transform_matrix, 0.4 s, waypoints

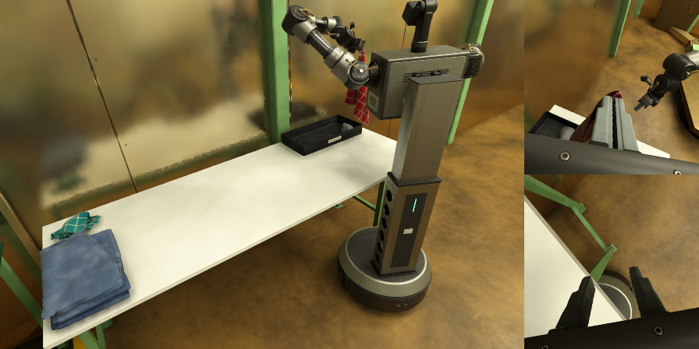R 510 -265 170, 15 8 -99, 4 -100 -7, 43. L 467 99 588, 57 -67 -47, -76 -64 0, 2. Base. Camera -1308 786 964, 84 -4 -54, -9 -99 -7
right matrix: 0.988 0.037 0.153 0.510 0.025 -0.997 0.078 -0.265 0.155 -0.074 -0.985 0.170; gripper: 0.043
left matrix: 0.306 -0.765 0.567 0.467 -0.361 -0.644 -0.675 0.099 0.881 0.002 -0.473 0.588; gripper: 0.002
base: 0.000 0.000 0.000

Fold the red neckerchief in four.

right matrix: 0.989 0.032 0.143 0.508 0.022 -0.997 0.072 -0.267 0.145 -0.068 -0.987 0.170
left matrix: 0.308 -0.763 0.569 0.466 -0.367 -0.647 -0.668 0.098 0.877 -0.003 -0.480 0.589; gripper: 0.000
base: -0.033 0.002 -0.109
